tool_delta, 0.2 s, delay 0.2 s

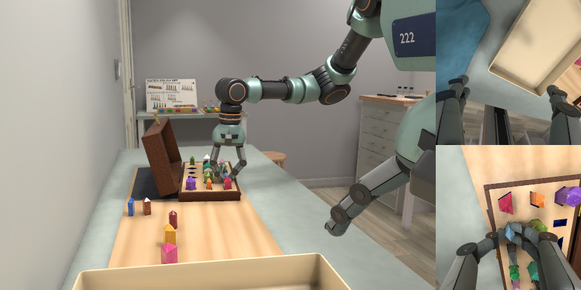R 25 293 947, -4 100 1, -100 -4 0, 7, tips 0 -13 146, 12 11 147, -12 11 147. L 161 159 255, -4 97 26, -64 -22 74, 126, tips 0 75 145, 12 -74 147, -12 -74 147. Base. Camera 348, 0 21 98, 100 0 0

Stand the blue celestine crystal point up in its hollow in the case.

R504502482500501500517t500491500i500509500m500508500 L500500500 B500500500
